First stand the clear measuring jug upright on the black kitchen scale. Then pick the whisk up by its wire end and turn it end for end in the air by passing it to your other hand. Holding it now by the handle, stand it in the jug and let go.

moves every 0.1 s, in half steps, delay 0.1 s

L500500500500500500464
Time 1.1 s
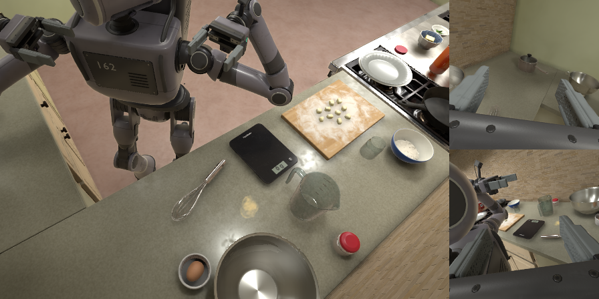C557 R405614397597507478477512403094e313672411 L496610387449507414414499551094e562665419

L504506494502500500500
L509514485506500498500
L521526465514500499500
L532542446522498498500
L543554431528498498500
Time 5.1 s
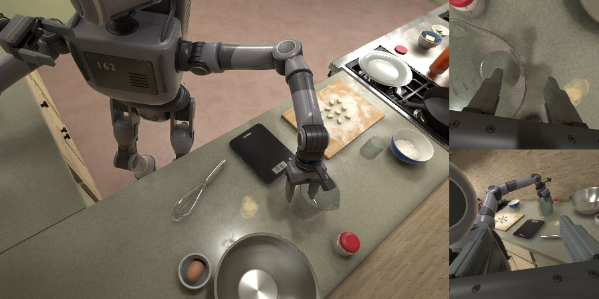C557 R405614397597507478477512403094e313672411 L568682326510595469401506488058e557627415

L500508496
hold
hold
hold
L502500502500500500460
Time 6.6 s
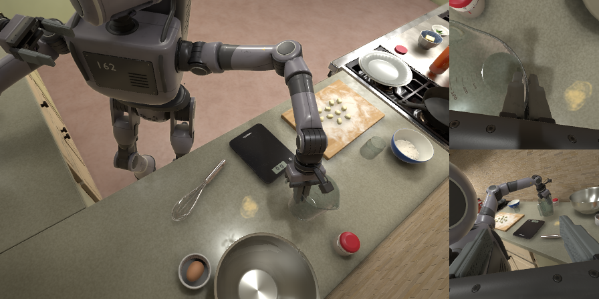C557 R405614397597507478477512403094e313672411 L568682326510594469401506487009e557627415

L480450531500486500500
L470440546500484500500e511494541
L461444561500482500500
L456456573502480500500
L450470580502480500500
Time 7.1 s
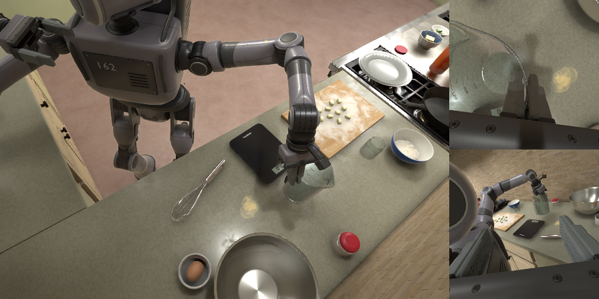C557 R405614397597507478477512403094e313672411 L561671337514594470404506474008e559626423

L447484584502482500500
L447496586500482500500
L447504588502482500500e497482566
L447512588502480500500
L449518584502480500500
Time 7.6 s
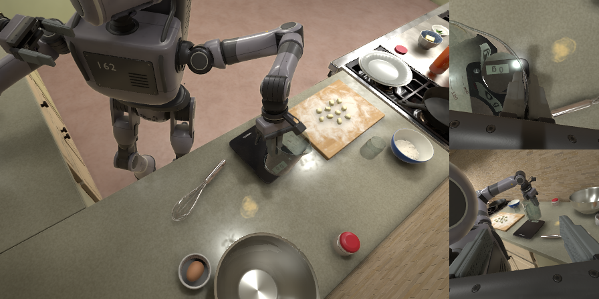C557 R405614397597507478477512403094e313672411 L548668359519594473409506458008e562627439

L454522577502482500500
L463520563502486500500
L473516542502488500500
L484510523
hold
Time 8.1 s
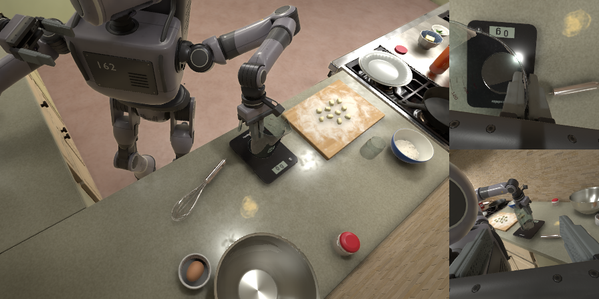C557 R405614397597507478477512403094e313672411 L538673374522594476416506446008e558622452

L500500504500500500500
hold
hold
L502504500502500498500
L504508502502500496500
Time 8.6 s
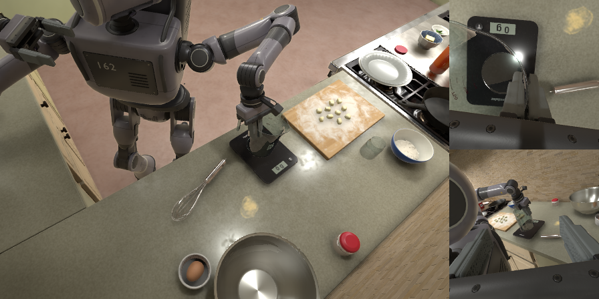C557 R405614397597507478477512403094e313672411 L538674375523595476416506446008e558622453

L504514504502500494500
L504516504502500494500
L504518502
L502516500
L500510500
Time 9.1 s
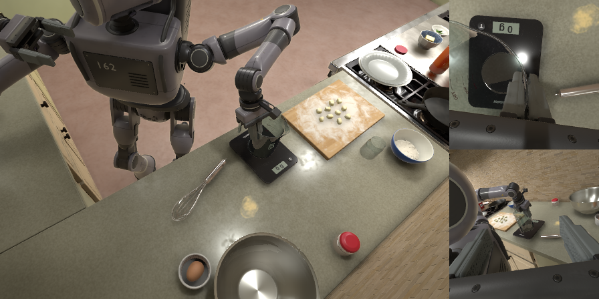C557 R405614397597507478477512403094e313672411 L539678376525594478416510446008e558621452

L500506502500500500540
L500504502502500500540
L500500500502500500540
L500500500500500500540
L500500500500500498535
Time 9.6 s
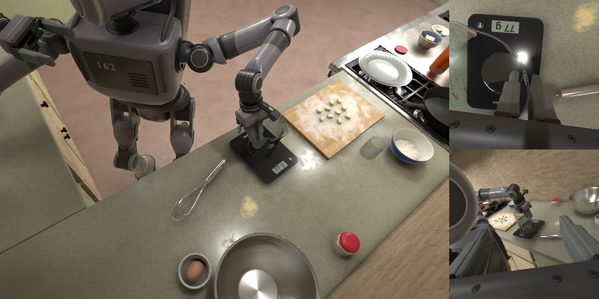C557 R405614397597507478477512403094e313672411 L539679376525594478416510446032e558622452

hold
L500500500500500500500
hold
hold
hold
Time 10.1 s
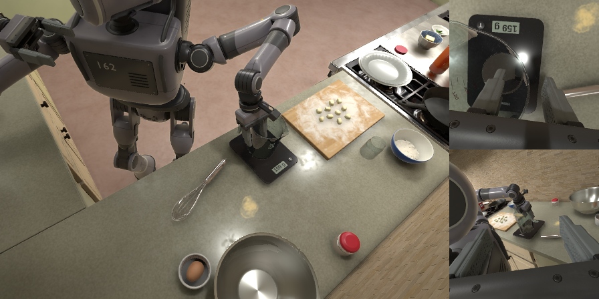C557 R405614397597507478477512403094e313672411 L539679376526594478416510446052e558621452

L496488502
L491470507500500500516
L485444513
L479424514
L469420506500504502500
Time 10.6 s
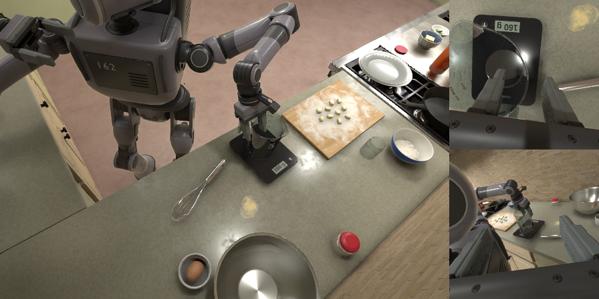C557 R405614397597507478477512403094e313672411 L537671378526594478417510446052e558620453

L465432491500512502500
L459460465502520504500
L454486440502528506500
L450506424500534506500
L446516418500538506500
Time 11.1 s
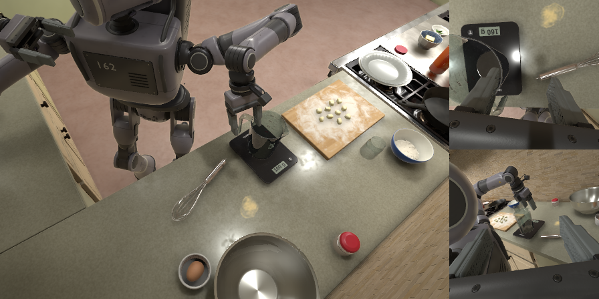C557 R405614397597507478477512403094e313672411 L526659370519595475409508460068e557616444

L444524419500540506500
L444526421498542506500
L446528424498542506500
L445530430498540506500
L443536435498540504500
